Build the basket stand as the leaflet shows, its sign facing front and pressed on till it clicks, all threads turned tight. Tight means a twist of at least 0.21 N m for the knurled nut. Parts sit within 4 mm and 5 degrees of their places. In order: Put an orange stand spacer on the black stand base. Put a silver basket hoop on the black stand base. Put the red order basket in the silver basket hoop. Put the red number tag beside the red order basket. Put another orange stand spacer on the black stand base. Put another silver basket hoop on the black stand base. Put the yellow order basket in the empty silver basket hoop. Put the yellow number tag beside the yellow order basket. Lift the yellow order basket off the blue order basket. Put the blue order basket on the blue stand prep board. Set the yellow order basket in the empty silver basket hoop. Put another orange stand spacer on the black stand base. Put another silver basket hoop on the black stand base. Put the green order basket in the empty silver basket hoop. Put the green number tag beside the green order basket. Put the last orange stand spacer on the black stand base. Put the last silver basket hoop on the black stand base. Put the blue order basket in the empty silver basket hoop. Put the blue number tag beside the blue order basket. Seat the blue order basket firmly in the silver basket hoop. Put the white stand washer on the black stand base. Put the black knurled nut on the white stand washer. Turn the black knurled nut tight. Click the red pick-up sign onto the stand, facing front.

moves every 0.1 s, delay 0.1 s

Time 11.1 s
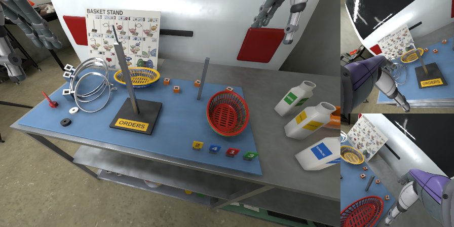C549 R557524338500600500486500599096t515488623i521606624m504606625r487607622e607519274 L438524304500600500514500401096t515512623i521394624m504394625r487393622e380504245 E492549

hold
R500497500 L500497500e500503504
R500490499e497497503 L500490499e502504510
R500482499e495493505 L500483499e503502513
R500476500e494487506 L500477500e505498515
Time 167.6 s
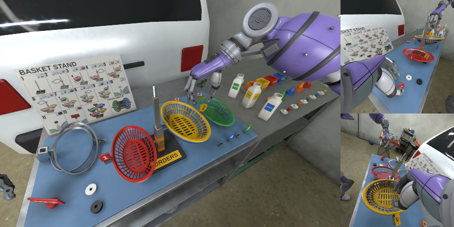C544 R521561327497599488400497497021t515528624i524564625m507565625r490540566e597534287 L403581263549587493485500401031t515476624i523431625m506430625r490460566e382521172 E489544

R510521494501496501500
R503511498
hold
R500500500
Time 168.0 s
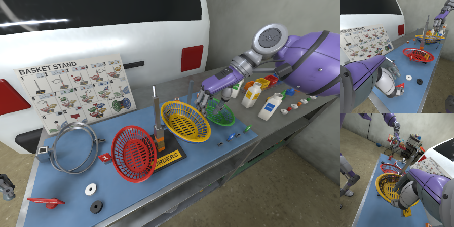C544 R528569324495600491401494488021t515528624i524564625m507565625r490540566e602537281 L403580263549587493485500401031t515476624i523431625m506430625r490460566e382521172 E489544

hold
R500502500500499500500
R500507499
R499513499
R499517499
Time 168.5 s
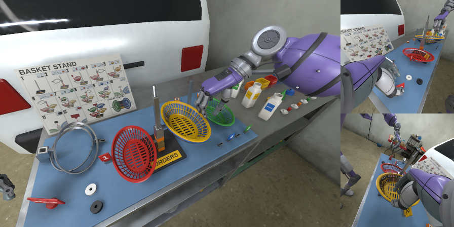C544 R528570324496599491401494488021t515528624i524564625m507565625r490540566e602537281 L403581263549587493485500401031t515476624i523431625m506430625r490460566e382521172 E489544

R499518499
R500516499
R500512499
R500508499
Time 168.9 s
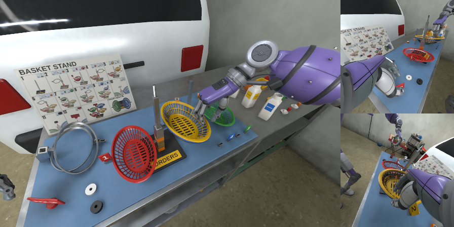C544 R527577323496599491401495488021t515528624i524564625m507565625r490540566e602540280 L403581263549587493485500401031t515476624i523431625m506430625r490460566e382521172 E489544

R499505499
hold
hold
hold
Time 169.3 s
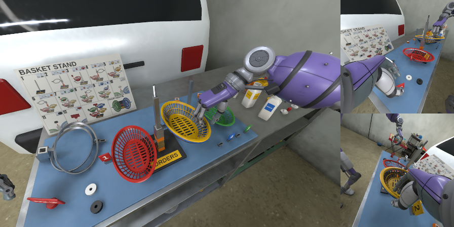C544 R527580323496599491401494488021t515528624i524564625m507565625r490540566e603541280 L403581263549587493485500401031t515476624i523431625m506430625r490460566e382521172 E489544

Rt500505500i500496500m500495500
hold
Rt500505500i500496500m500495500
Rt500504500i500495500m500495500
Rt500504500m500495500
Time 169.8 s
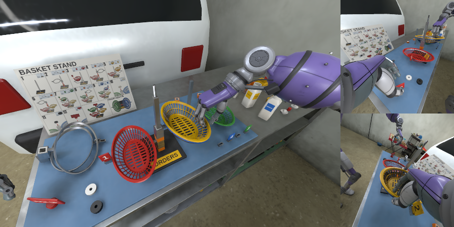C544 R527580323496599491401494488012t515533624i524560625m507560625r490540566e602541280 L403581263549587493485500401031t515476624i523431625m506430625r490460566e382521172 E489544

Rt500504500i499495500m500499500
Rt500504500i499501500
Rt499504500
Rt500504499i499496499m499496499
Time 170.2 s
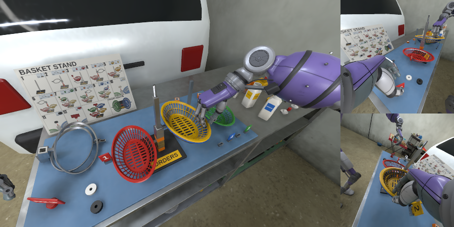C544 R527580323496599491401494488007t515537625i524559626m507559626r490540566e602541280 L403581263549587493485500401031t515476624i523431625m506430625r490460566e382521172 E489544

Rt500505498i499493498m499494498r500500498
R499496500t501505498i499492498m499493498
R498487499t501506498r500500497
R498478498499500502500t501509497
R499473499499501506500t501510497r500501498e503492498
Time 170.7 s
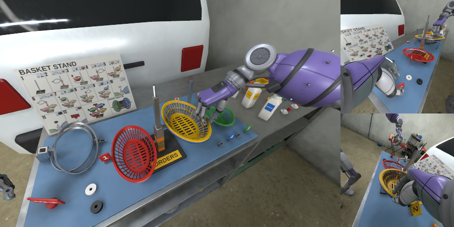C544 R527578322496599491401494488003t515537624i523555625m506555625r490540564e602540280 L403581263549587493485500401031t515476624i523431625m506430625r490460566e382521172 E489544

R501476500498501511500t501511496i500496499r500501498e507494493
R502485500498501515500t501510496i499494498m500496498r500501498
R503490500498501518500t500510497i499493498m500495498r500501498
R503492500497502518500t500510496i498492497m500494497r500500498
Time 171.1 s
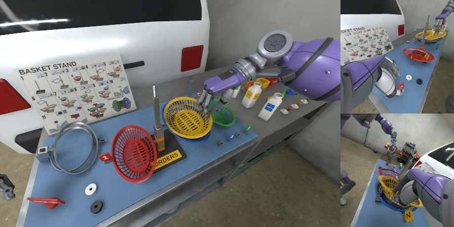C544 R526568322484598489402482489000t516541623i524556625m506554625r490541562e605538278 L403580263549587493485500401031t515476624i523431625m506430625r490460566e382521172 E489544

R503492501497502518500t500511496i498491497r500500498
R503492501498501518500t501512495m499493496
R503492500498501518500t501513495i498490496m499492496r500501499
R503492500497502518500
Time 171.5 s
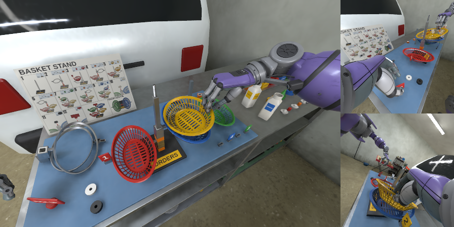C544 R526564322455588487412453493000t515541623i523555626m506554625r490541559e608540273 L403580263549587493485500401031t515476624i523431625m506430625r490460566e382521172 E489544

R503494500497502516500t501515494i498489495m500491495r500501499
R502496500498501512500
R501497501499500508500t501517493i498489495m499490495r500500498
R500498501500500504500
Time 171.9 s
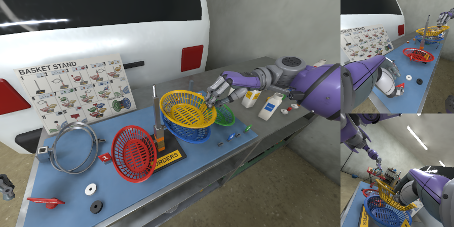C544 R527560322435575485425434497000t515542623i523555625m507554625r490543558e610543269 L403580263549587493485500401031t515476624i523431625m506430625r490460566e382521172 E489544

hold
hold
hold
R505493508500502498500t503522490i497486494m500487493r499501499 L508499508501503501500t500496500i501504500m500504500
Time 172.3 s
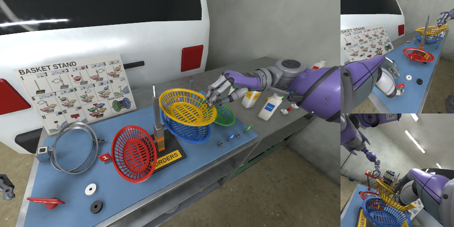C544 R527560322433572485427431497000t515542623i523555625m505554625r490542556e610543269 L403580263549587493485500401031t515476624i523431625m506430625r490460566e382521172 E489544

R510485517500504496500t503523490 L518497517502506503500
R515476527500506493500t503524489i497485494m500486492 L529495528504510504500m500504500
R519472533500508492500t503524488i498484493 L536494534505513505500i499500500m500501500
R521472536500511492500t502524488 L540493538505514506500t501491498i499504499m500504499r500500498
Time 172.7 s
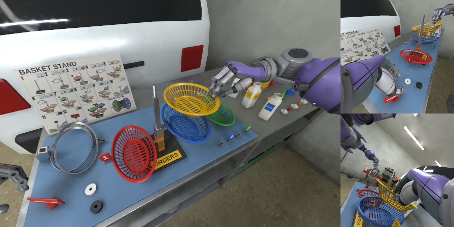C544 R530556327435575488424435500000t515542623i523555625m507554625r489543556e609542272 L409580268546588491479502402024t515473624i524434625m506434625r490460566e378523179 E489544

R521476535499513493500 L540493538505514506500t500501500i500499500m500501500r500500501
R521481532499515493500i494487494 L540493537506514505500t500494499i500503500m500504499r500500499
R522484531500516494500 L540493537506514505500t499503501i500499501m500499501r500500501
R522488531500517494500i495487494m495485491e499489502 L538493535506514505500t500497500i500501500m500501500r500500499
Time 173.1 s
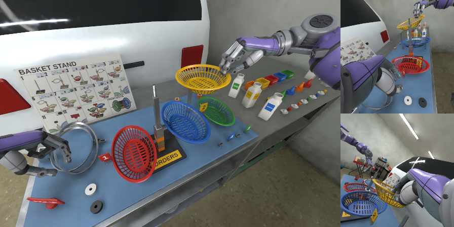C544 R541544345444583499418445516000t516542623i526553625m510555625r489543555e606537277 L428576286535593489455507411019t515469623i524435625m506436625r490460566e371529202 E489544

R522491529500518495500e501488501 L537493535506514505500t500503501i500499500m500498501r500500501
R518493524500516496500 L537493534505515505500e508508560
R513495517500511497500 L536493532505516505500
R506497509500506498500 L533494530504516504500
